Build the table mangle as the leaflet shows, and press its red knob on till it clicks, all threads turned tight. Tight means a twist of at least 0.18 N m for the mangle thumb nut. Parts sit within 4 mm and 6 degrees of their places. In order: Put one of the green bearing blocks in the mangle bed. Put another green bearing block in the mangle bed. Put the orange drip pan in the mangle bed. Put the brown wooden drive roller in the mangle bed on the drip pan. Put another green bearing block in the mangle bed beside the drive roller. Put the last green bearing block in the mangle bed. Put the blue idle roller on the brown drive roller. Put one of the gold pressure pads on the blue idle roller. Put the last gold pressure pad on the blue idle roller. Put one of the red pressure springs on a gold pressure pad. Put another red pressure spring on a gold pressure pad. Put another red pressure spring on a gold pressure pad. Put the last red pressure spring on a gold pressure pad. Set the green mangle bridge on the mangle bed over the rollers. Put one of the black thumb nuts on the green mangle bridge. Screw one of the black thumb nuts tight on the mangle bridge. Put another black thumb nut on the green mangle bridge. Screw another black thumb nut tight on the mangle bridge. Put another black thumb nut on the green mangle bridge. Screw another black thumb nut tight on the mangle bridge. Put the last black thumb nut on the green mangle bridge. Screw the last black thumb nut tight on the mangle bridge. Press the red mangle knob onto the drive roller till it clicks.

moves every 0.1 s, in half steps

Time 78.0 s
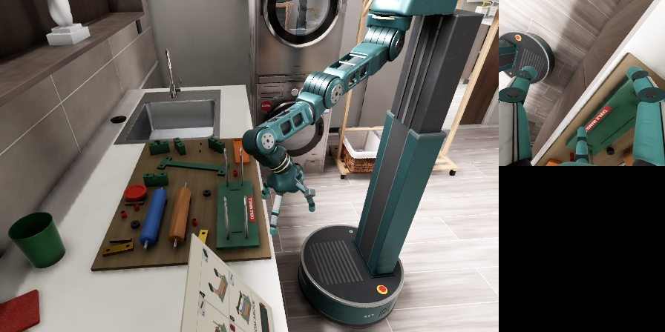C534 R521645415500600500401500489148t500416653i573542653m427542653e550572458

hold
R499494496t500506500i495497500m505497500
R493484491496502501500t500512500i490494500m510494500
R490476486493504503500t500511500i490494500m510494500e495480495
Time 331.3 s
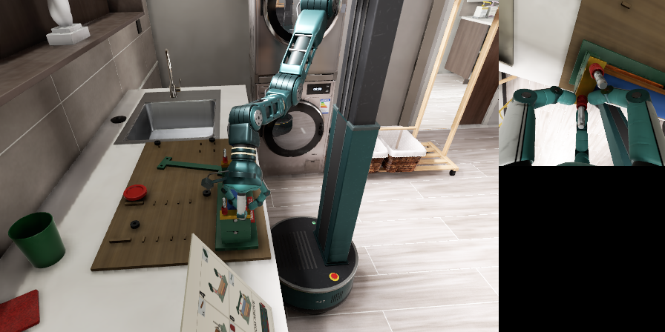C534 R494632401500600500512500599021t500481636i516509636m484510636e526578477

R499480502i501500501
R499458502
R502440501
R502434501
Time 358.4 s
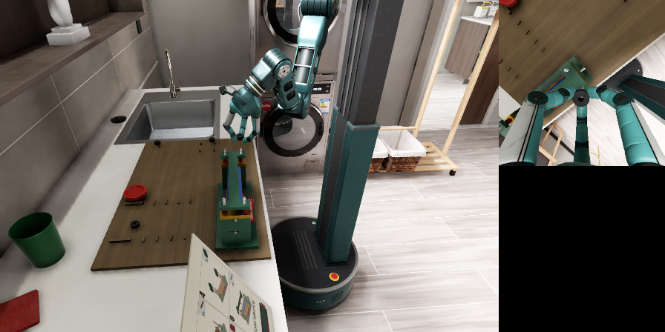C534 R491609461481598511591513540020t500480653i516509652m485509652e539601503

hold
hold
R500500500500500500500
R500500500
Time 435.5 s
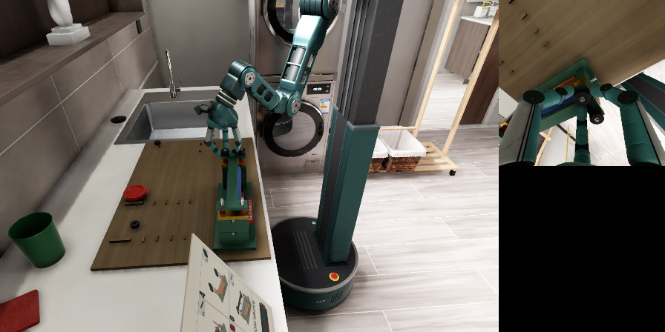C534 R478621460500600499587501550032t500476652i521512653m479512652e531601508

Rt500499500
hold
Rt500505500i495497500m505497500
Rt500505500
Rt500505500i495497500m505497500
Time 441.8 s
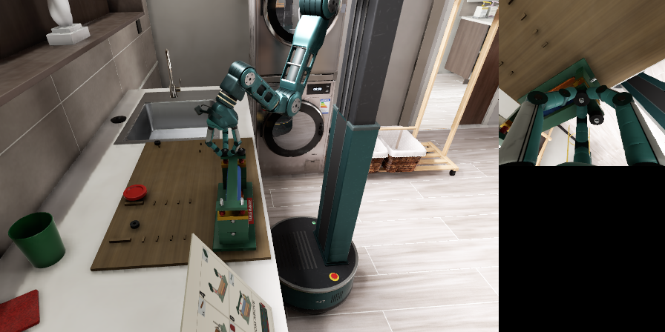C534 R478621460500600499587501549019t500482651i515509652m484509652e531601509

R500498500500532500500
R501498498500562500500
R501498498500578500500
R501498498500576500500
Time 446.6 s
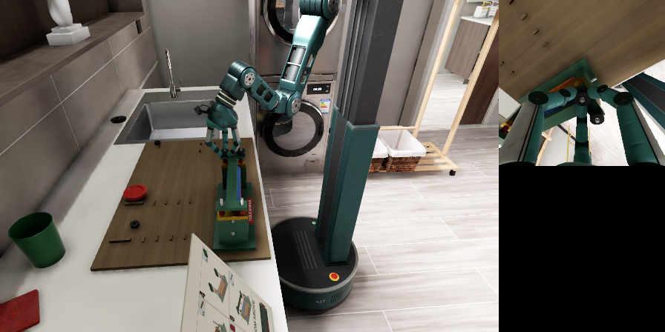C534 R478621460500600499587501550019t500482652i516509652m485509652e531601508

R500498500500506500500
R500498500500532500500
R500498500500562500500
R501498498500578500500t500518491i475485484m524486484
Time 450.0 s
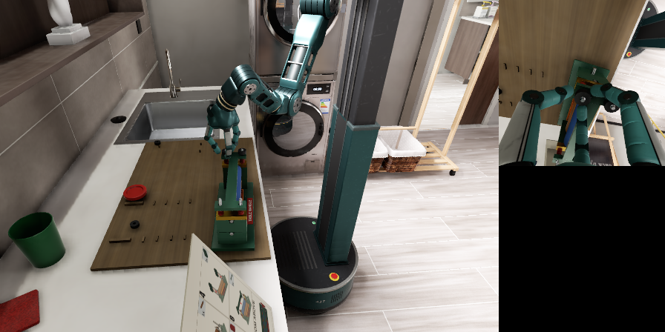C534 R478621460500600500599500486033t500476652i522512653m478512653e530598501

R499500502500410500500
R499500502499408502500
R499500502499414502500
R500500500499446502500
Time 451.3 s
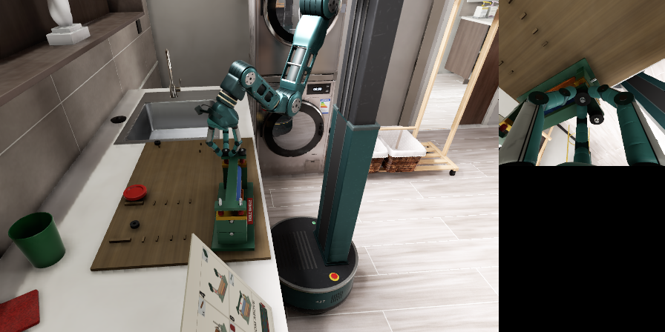C534 R478621460500600499587501550023t500481653i517510653m482510653e531601508

Rt500502499i498499499m503498499
Rt500510494i485492492m515491492
R500500500t500520488i474485482m527485482
Rt500526485i467481476m533481475
hold
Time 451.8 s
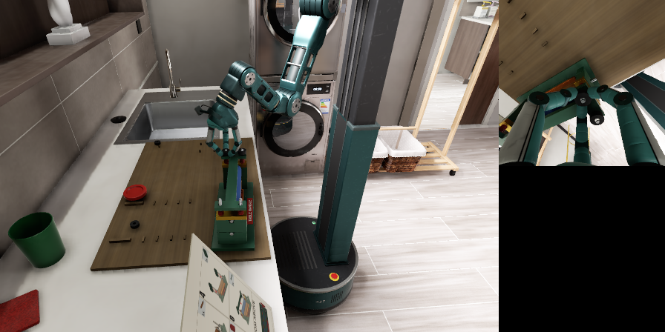C534 R478621460500600500587500550019t500484652i516509652m484509652e531601508

Rt500524486m531482477
Ri468482476
R499498502500506500500
R499498502500532500500
R499498502500558500500
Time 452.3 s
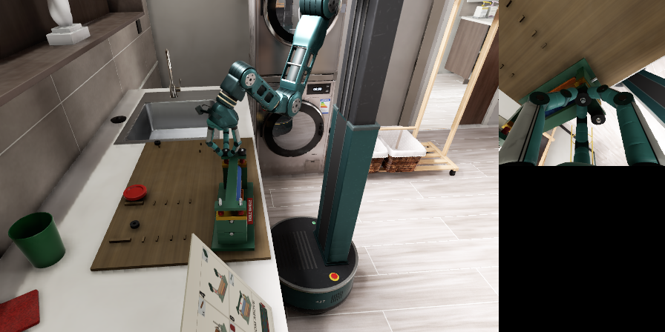C534 R478621460500600500591500542019t500484652i516509652m484509652e531601508

R502498501500572500500
R500498500500572500500
R500498496500548500500i470483478m533482476
hold
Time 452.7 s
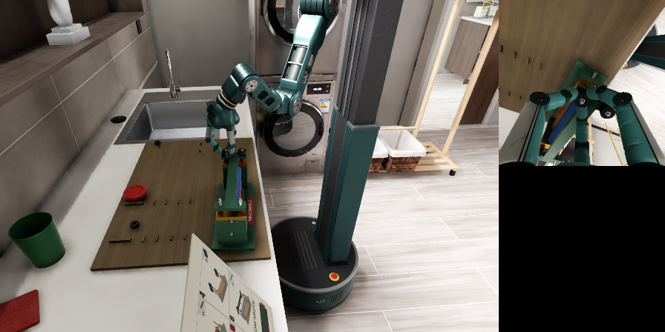C534 R478621461500600500600500498018t500484651i514508651m482510653e531599503

hold
hold
R499498497500526500500i470484478m534481475
R499498497500550500500i470485478m534481475
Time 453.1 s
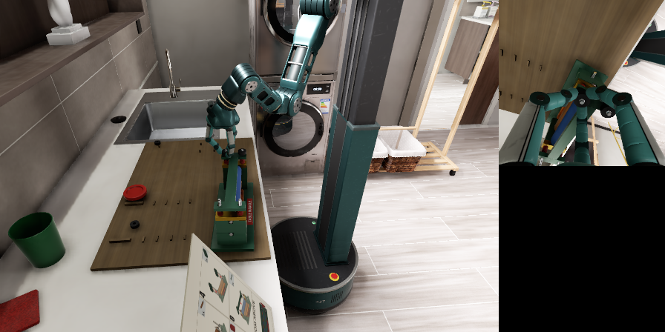C534 R478621461500600500600500491018t500484651i514508651m482510653e530599503

R499498497500560500500t500522487i471485479
R498498496499556502500i471485479m535481475
R496500500502538501500t500525485i471486479
Ri470485478
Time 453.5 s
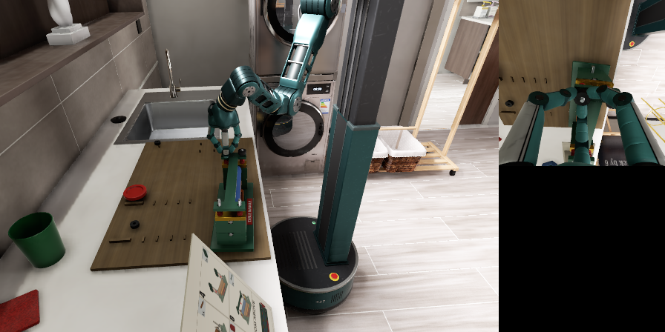C534 R478621460499600499591500458019t500483652i516509652m484509652e529596499

R498500503t500524486i468484477
Ri468484477
Rt500518491i474487484m525486484
Rt500506497i491495496m509495496
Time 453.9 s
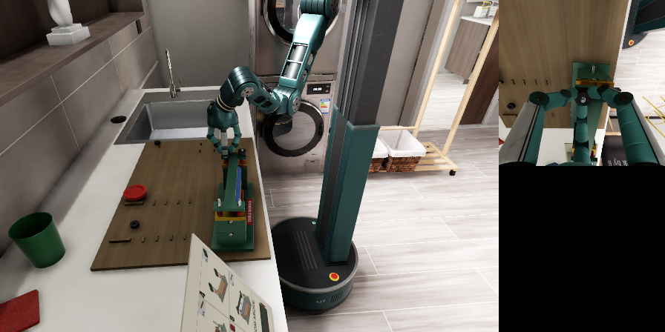C534 R478621460500600500590500457019t500484651i517510652m484509652e528596498

Rt500499500i500500501m499500500
Rt500499500i501500500
Rt500498500i501501500m499500500
R500500500i501501499m499500499
Rt500496499i503502499m498501499
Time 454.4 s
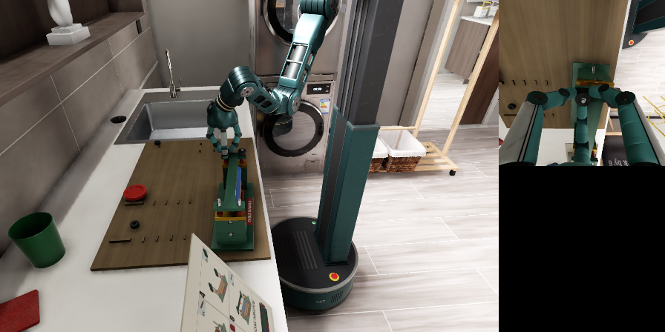C534 R478621460500600500590500456025t500481652i519511653m481511653e528596498

Rt500497499m498501499
Rt500498500i502501500
Rt500498501
Rt500498501
R502500497t500498501m499501501
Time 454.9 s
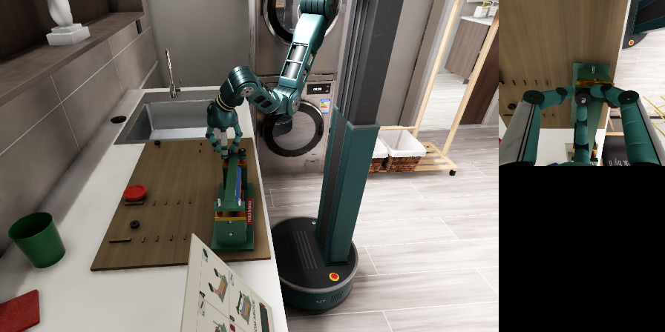C534 R478621460500600500590500456030t500477652i521512652m480512652e528596498

R502500497500494500500
R502500497500462500500
R502500501500428500500
R501500503500412500500t500499500
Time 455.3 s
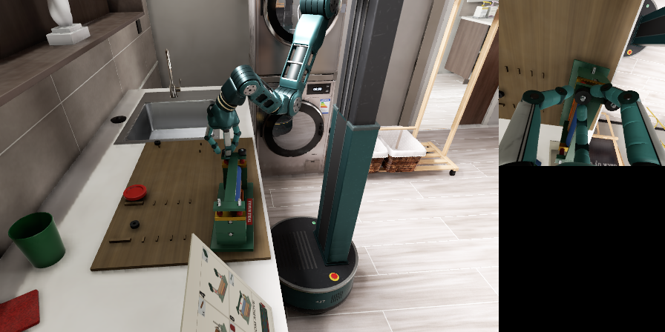C534 R478621459500600500598500482032t500476652i521512652m478512653e530598501

R499500502497410501500
R499500502497410501500
R499500502500416500500
R500500500500446500500
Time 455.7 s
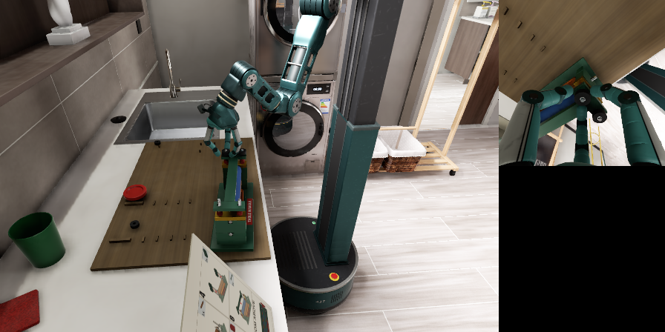C534 R478621460500600500589500545033t500475652i521512652m478512653e531601507

R500502500500480500500
R500500500
R500500500500500500500
hold
R500500500t500502500i499499500m503498500
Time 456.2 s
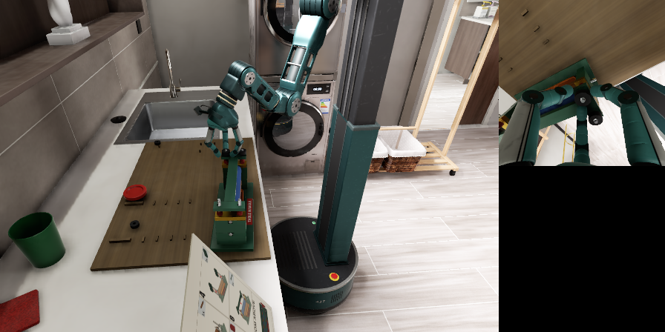C534 R478621460500600500585500553033t500475652i521512652m478512653e531601508

Rt500504500i497498500m505497500
Rt500504500
Rt500504500i497498500m505497499
Rt500504500i496498500m500500499
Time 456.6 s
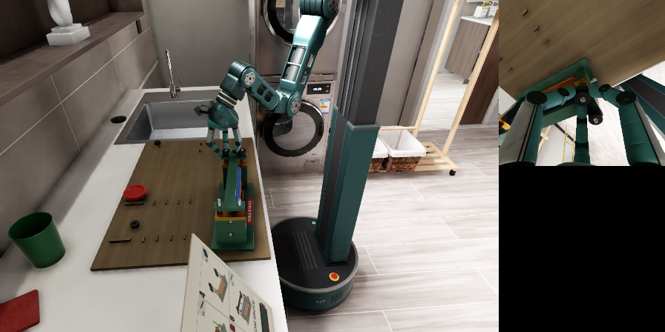C534 R478621459500600500585500553024t500480652i519511652m482510653e531601508

Rt500504500i501500500
Rt500504500
Rt500504498i492496497m508495497
Rt500513493i480489490m520488490
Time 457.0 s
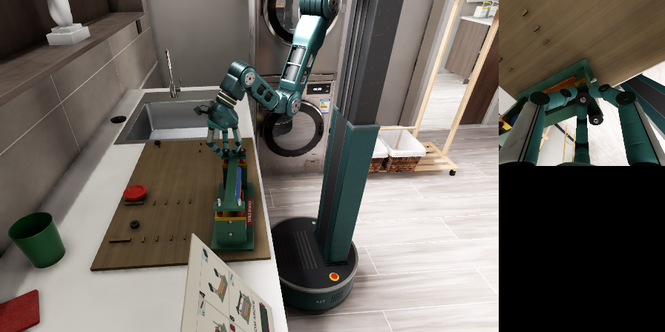C534 R478621459500600500585500553022t500483652i518510652m483510652e530601508

Rt500517490i475486485m525486485
Ri477487486m523487486
Rt500517491i475486485m524486485
Rt500519489i473484482m527485482
Rt500522487i470483479m529483479
R500498500500504500500t500523486i469482477m531483478
R501498503500532500500
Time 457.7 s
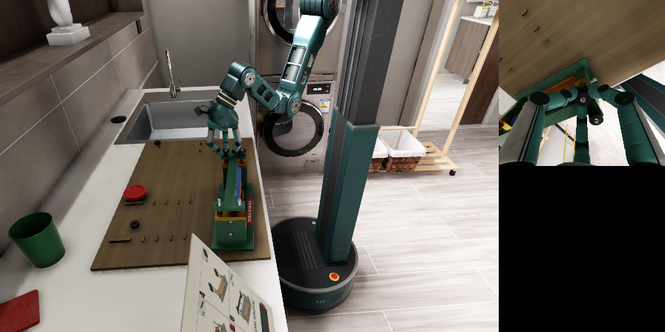C534 R478621459500600500586500552019t500484651i517510652m484509651e531601508

R501498503500562500500
R501498503500578500500
R501498503500576500500
R502498504500550500500t500522487m528484479
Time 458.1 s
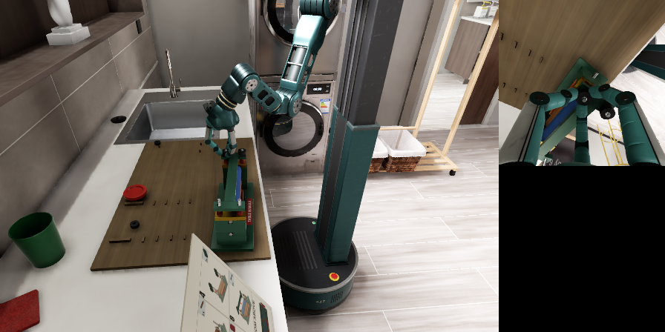C534 R478621459500600500600500506019t500485651i518511652m485508651e531599504

R505498503500522500500
hold
hold
R504498498500526500500
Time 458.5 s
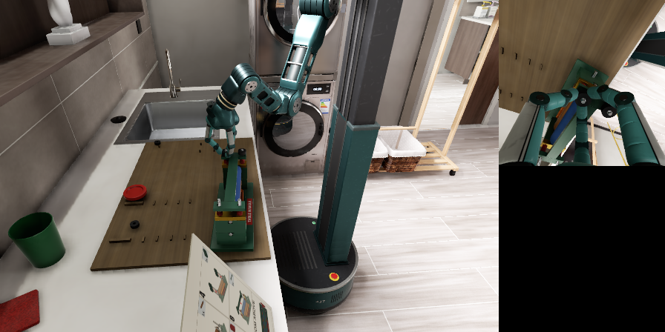C534 R478621460500600500600500497019t500485651i516509651m483510652e531599503

R504498498500550500500
R502498497500560500500
R502500497500556500500i470484478m533482476
R501500498500536500500i470484479m531483478
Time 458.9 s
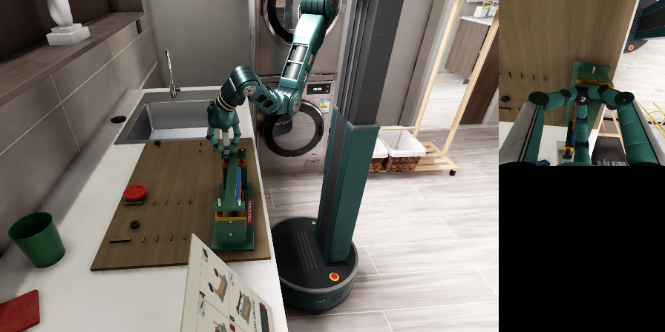C534 R478621459499600499592500462018t500484651i517510652m486508651e529596499

R502500501i468483477m528484479
hold
hold
Rt500518490i475486484m521488486
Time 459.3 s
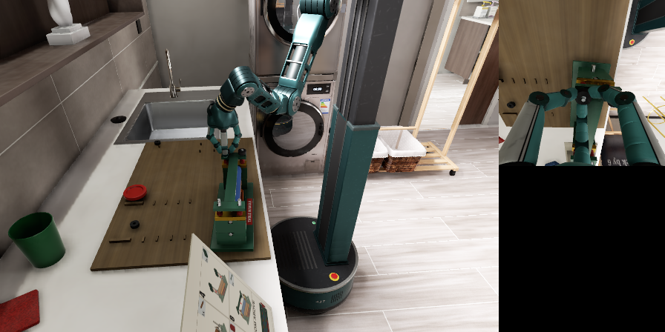C534 R478621459499600499590500457018t500484651i518510652m486508651e529596498

Rt500506497i491495496m508496496
Rt500499500i500500501m499500500
R503500502500502500500t500499500i501500500
Rt500499500i501501500m499501500
Rt500499499i501501499m499501499
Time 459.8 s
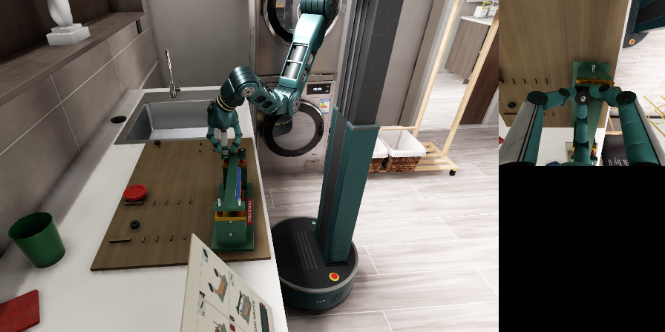C534 R478621459499600499590500456024t500481652i520511652m484509652e529596498

Rt500498499i502501499m498501499
Rt500498500m498501500
R500496500t500498500i501500500
R498478499t500499500
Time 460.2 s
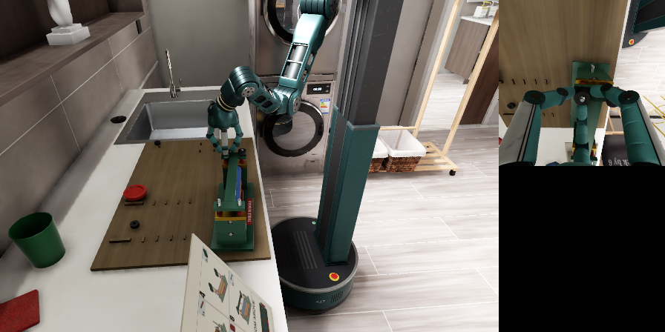C534 R478620460500600499590500456028t500478651i521512652m482510651e529596498

R493460500499498502500t500499500m499501500
R478450517498496508500t500498501m498501501
R458450538497498512500i500500501m497501501
R429458560499502513500t500498501
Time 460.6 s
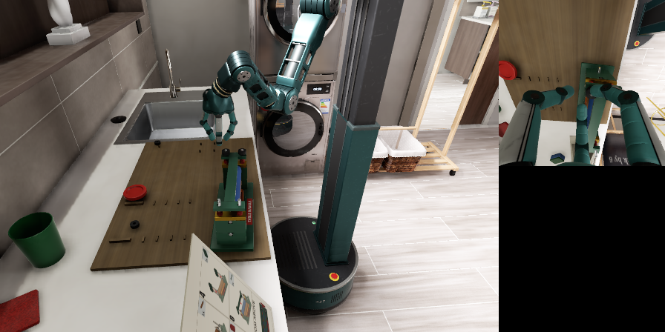C534 R472610464493600498590505457030t500477652i521512652m480512652e526594498

R404470573503506511500
R391480579502510508500
R388488582503512507500t500499500
R388492584502512504500
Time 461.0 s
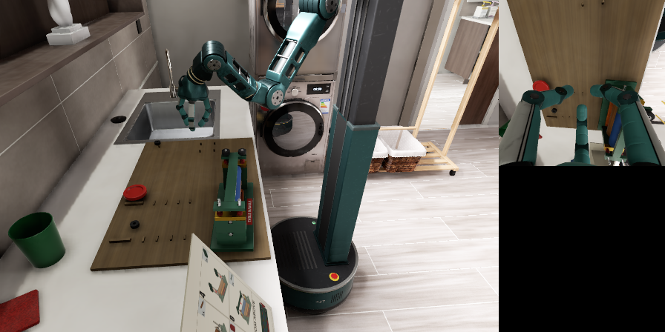C534 R449606482488599500587510451032t500475652i521512653m479512652e515591503

R394496590502514504500
R400496596501514503500
R404498601501514503500
R406500605499516502500
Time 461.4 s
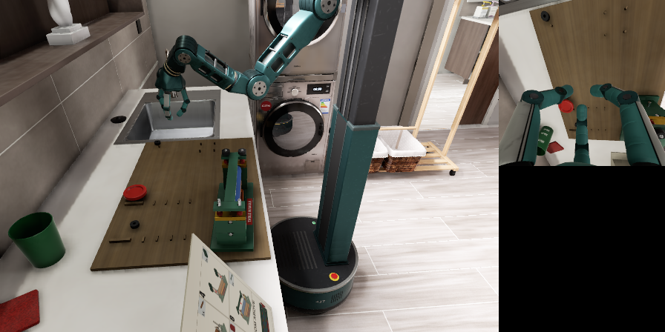C534 R427606503488599502581511442032t500475652i521512653m479512652e502585512

R411502608500516500500
R417504611498516499500
R422504614497514501500
R428504611495514501500
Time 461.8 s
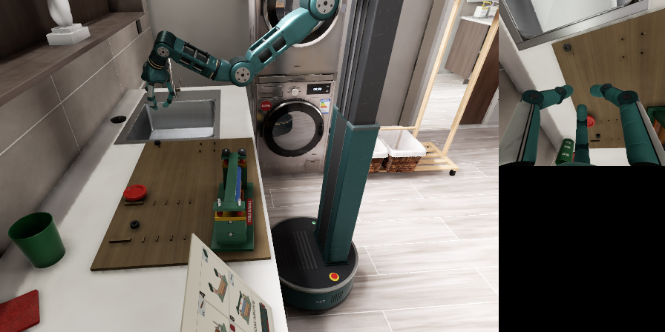C534 R410606527489599502574509434032t500475652i521512653m479512652e491577523

R435504603495514501500
R444504585496512500500
R453504563497508501500
R466502533499506502500
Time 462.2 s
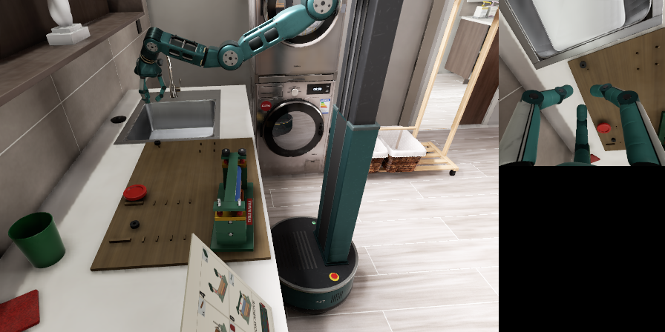C534 R398607543490599499569506428032t500475652i521512653m479512652e482565533

R477500512
R489498503
R497500501500500500500
R500500500
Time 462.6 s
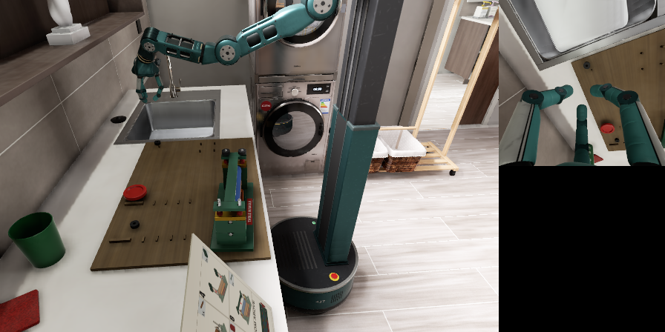C534 R396607544490599499568506427032t500475652i521512653m479512652e480561534

hold
hold
R501508498e502510501
R501518498e500520500
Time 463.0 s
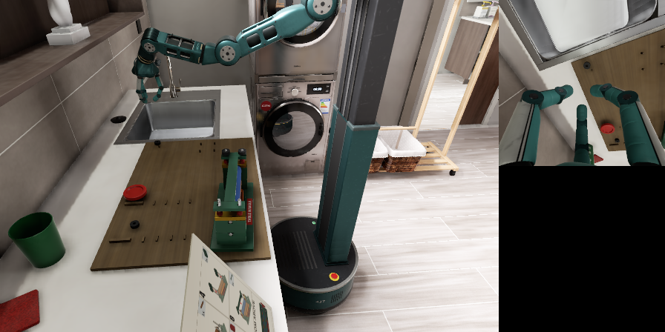C534 R396608544490599499568506427032t500475652i521512653m479512652e480561534

R501530498e500532500
R500540500e500540500
R499550502e502546501
R499556502e502548501
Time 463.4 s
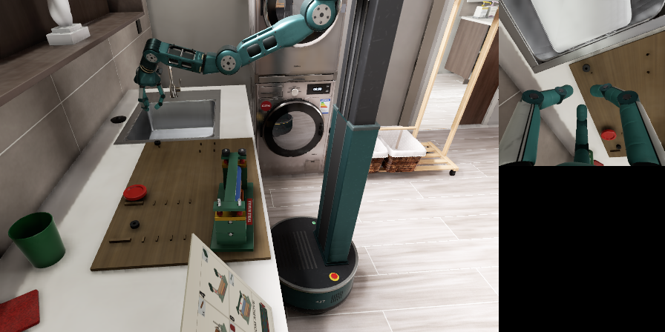C534 R396618544490599499568506427032t500475652i521512653m479512652e480570534

R500554500e502548501
R500546500e500546500
R500540500e500544500
R500542500e500544500
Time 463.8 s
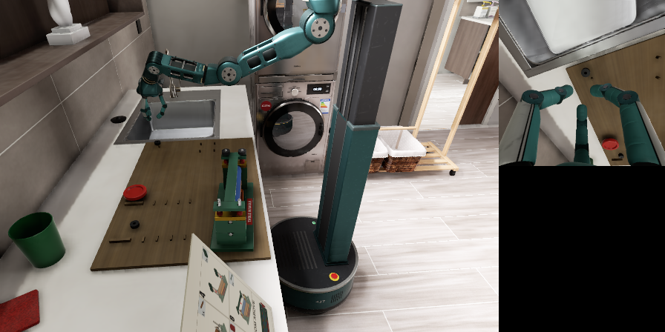C534 R396628544490599499568506427032t500475652i521512653m479512652e480579534

R500544500e500544500
R500544500e500544500
R500544500e500544500
R500542500e500544500
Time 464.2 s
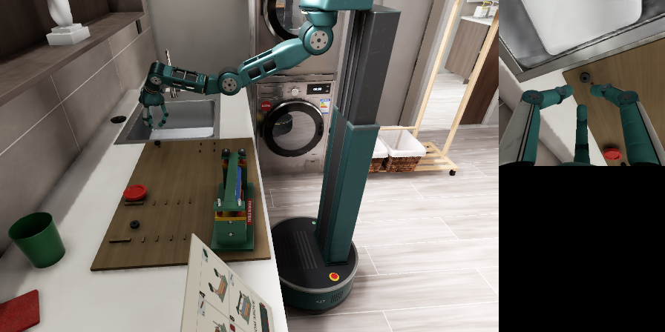C534 R396638544490599499568506427032t500475652i521512653m479512652e480589534

R500542500e500546500
R500544500e500546500
R500542500e500546500
R500532500e500542500
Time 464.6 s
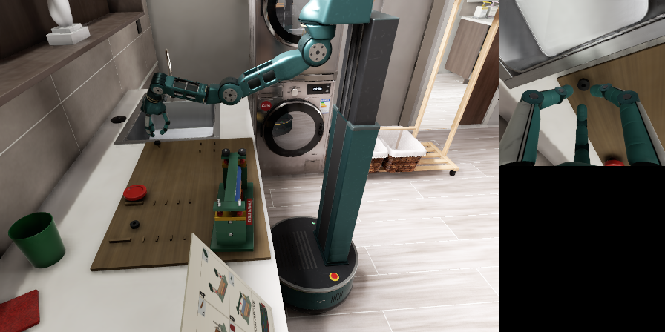C534 R396647544490599499568506427032t500475652i521512653m479512652e480599534

R500518500e500526500
hold
hold
hold
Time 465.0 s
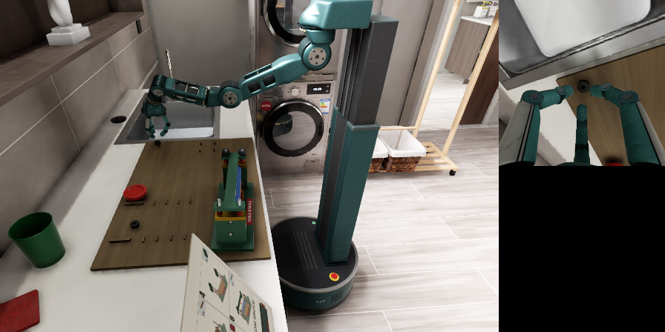C534 R396648544489599499568507427032t500475652i521512653m479512652e480602534

hold
hold
R498526499500498500500t500497500i503502500m497502500
R498546496
R499550497
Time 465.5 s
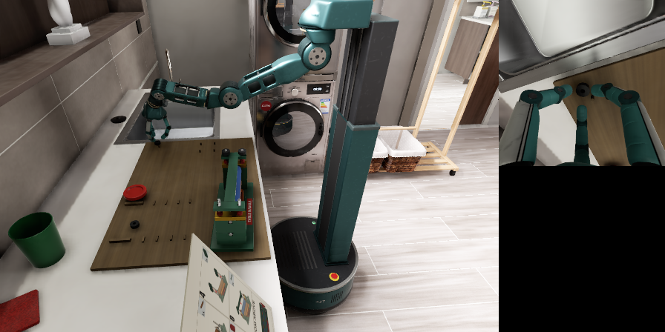C534 R396653544490599499569506428036t500473652i523513653m477513652e480603534

R498538499
R500524500
hold
hold
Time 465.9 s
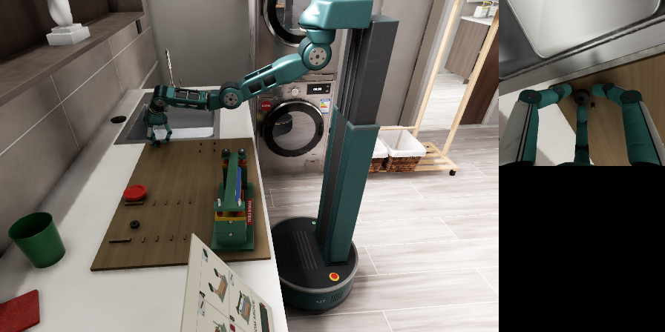C534 R396658544489599499569507428038t500472652i523514652m476514652e480603534

hold
Rt500502500i498499500m502499500
Rt500505500i496498500m504498500
hold
Rt500505500m504498500
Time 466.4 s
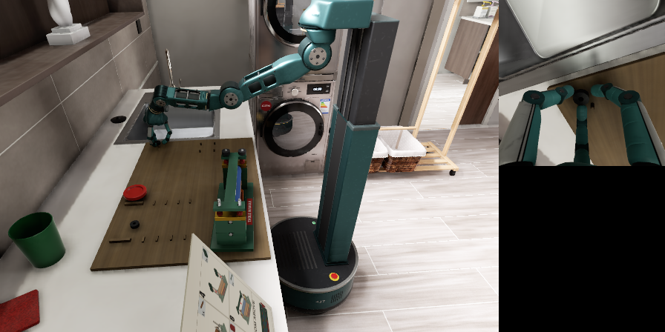C534 R396658544490599499569506428031t500477652i522513652m480512652e480603534

Rt500505500i496498500m504498500
Rt500505500m504498500
Rt500500501i496498500m501499500
Rt500498500i496497500m499501500
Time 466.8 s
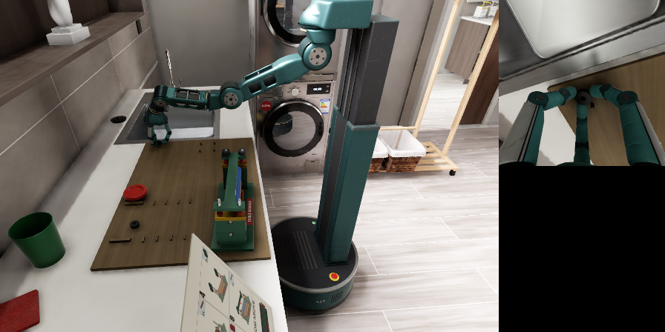C534 R396658544490599499569506428025t500480653i520512653m482510652e480603534

hold
Ri495497500
Ri495497500
Ri495497500
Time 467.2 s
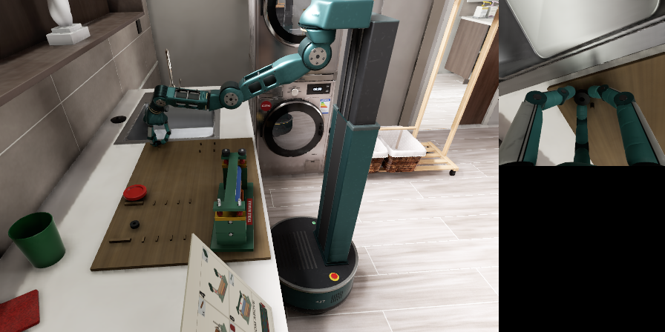C534 R396658544490599499569506428025t500479652i517510653m481511652e480603534

Ri494497499
Ri494496499
Rt500505498i493496496m506496497
Rt500509496i488493493m513493494
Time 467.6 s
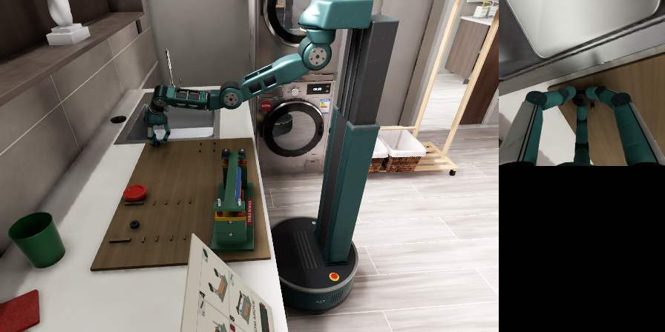C534 R396658544490599499569506428021t500481652i513508652m481511652e480603534

Rt500513494i484491490m518490491
hold
Rt500510496
hold
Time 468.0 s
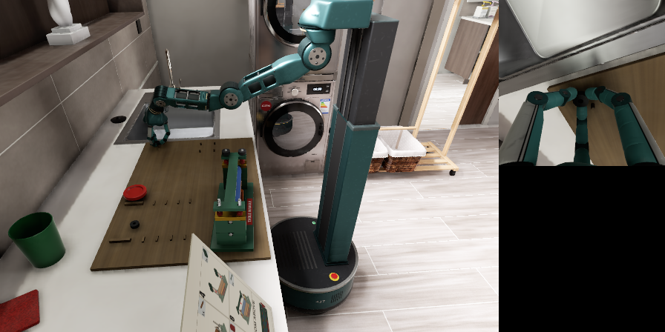C534 R396658544490599499569506428019t500482651i513507652m481511652e480603534

hold
hold
hold
R498502499
hold
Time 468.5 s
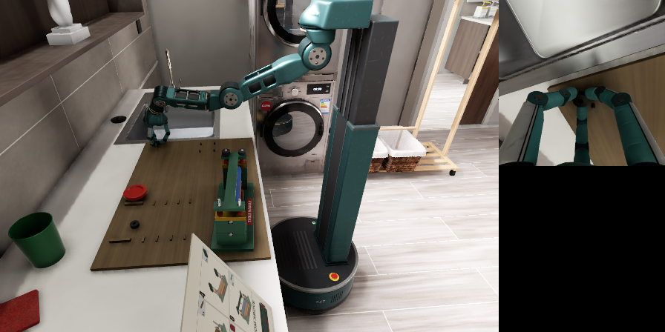C534 R396658544490599499569506428019t500482651i513507652m481511652e480603534

hold
R500484500
R501464498
R510452483500496500500
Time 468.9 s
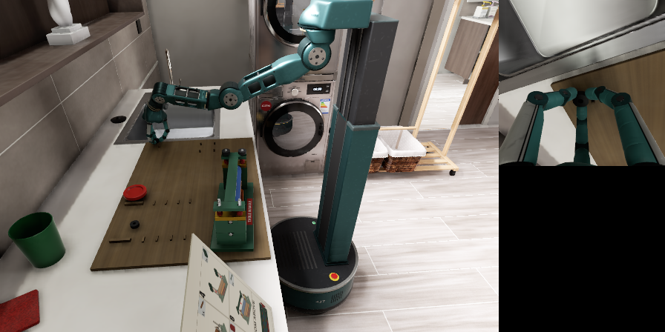C534 R396653543489599499569507428019t500482651i513507652m481511652e480603534

R524452461501492498500
R533454426501484498500
R533456399501478498500
R534460382502474497500
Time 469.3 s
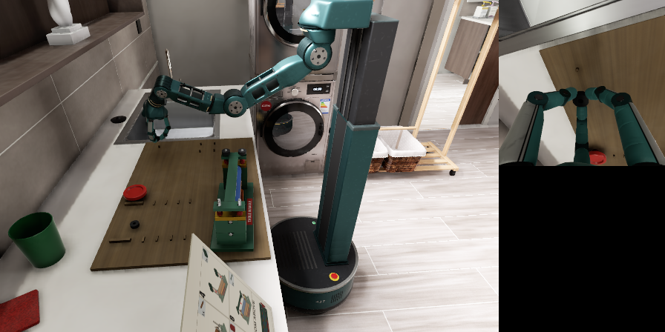C534 R403644526490600498578507437019t500482651i513507652m481511652e483608527

R536462379500472496500i485493491m518491491
R538464378500470496500i485493491m518491491
R542466380499470497500i485493491m518491491
R545466380499470497500i485493492m518491492
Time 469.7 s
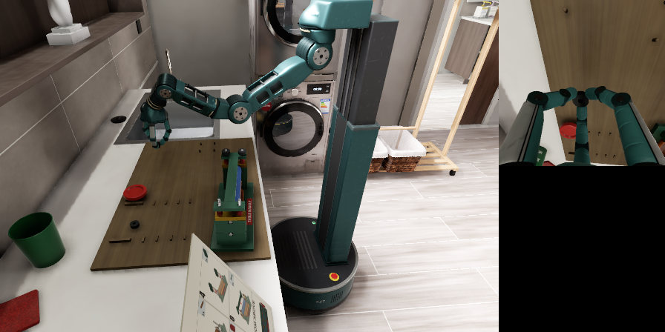C534 R411636500493600497590505456019t500482651i513507651m481511652e487609514

R549468380499468497500i485493492m518491492
R553468382502468497500i485493492m518491491
R558470385502468497500i485493492m518491491
R561468387499468497500i485493492m518491491
